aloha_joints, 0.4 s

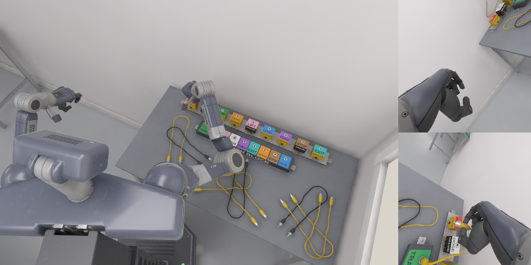R joints 48 60 -58 81 62 -75 -32, 597 -251 171, 14 -14 -98, 69 72 0, 2, tips 18 33 107, 19 56 110, 6 45 63, -10 43 56, -22 42 51. L joints 59 53 -50 103 57 -86 -27, 524 287 227, 23 15 -96, -76 64 -9, 11, tips 18 -29 107, 18 -65 107, 6 -44 74, -10 -40 66, -21 -39 59. Torso joints 642. Base. Camera -174 -338 1236, 49 4 -87, 3 -100 -3
[1.034, 0.921, -0.868, 1.801, 0.993, -1.494, -0.472, 0.11, 0.018, -0.029, 0.107, 0.018, -0.065, 0.107, 0.006, -0.044, 0.074, -0.010, -0.040, 0.066, -0.021, -0.039, 0.059, 0.831, 1.055, -1.016, 1.413, 1.079, -1.303, -0.563, 0.02, 0.018, 0.033, 0.107, 0.019, 0.056, 0.110, 0.006, 0.045, 0.063, -0.010, 0.043, 0.056, -0.022, 0.042, 0.051, 0.642, 0.000, 0.000, 0.000]

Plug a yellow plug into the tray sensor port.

[1.035, 0.920, -0.869, 1.801, 0.992, -1.493, -0.473, 0.11, 0.018, -0.029, 0.107, 0.018, -0.065, 0.107, 0.006, -0.043, 0.075, -0.010, -0.040, 0.065, -0.021, -0.039, 0.059, 0.962, 1.031, -1.095, 1.536, 0.828, -1.180, -0.568, 0.00, 0.020, 0.056, 0.093, 0.023, 0.033, 0.092, 0.006, 0.045, 0.062, -0.011, 0.042, 0.056, -0.021, 0.042, 0.051, 0.642, 0.000, 0.000, 0.001]
